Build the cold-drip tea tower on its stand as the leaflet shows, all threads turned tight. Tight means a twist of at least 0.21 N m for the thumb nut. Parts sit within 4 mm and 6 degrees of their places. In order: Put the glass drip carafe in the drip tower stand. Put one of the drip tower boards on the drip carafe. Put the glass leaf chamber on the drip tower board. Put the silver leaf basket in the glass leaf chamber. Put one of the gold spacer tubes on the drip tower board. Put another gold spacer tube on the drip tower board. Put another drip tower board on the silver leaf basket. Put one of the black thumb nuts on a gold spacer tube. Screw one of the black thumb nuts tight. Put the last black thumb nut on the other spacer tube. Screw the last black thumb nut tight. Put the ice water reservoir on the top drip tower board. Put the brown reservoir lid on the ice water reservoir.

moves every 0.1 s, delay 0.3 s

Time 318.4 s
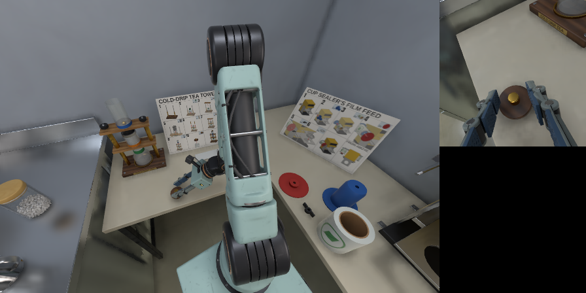C546 R450655343425566496495500600046e503521332

R506495500
R511489500
R516483499
R520480499
R518482500
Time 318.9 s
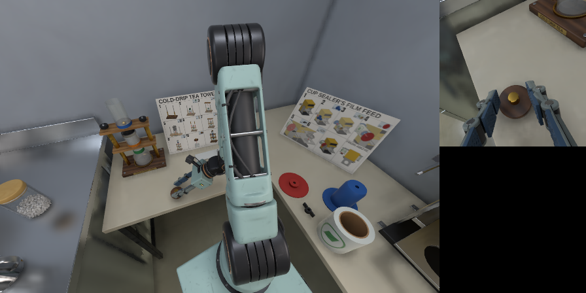C546 R451654343425566496495500600046e504520331

R512487501
R506494500
hold
R500500500
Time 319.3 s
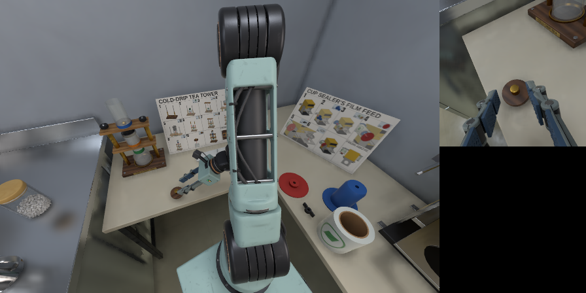C546 R458646343425566496495500600046e508514324

hold
R499501500
R493507501
R486514501
R483518500
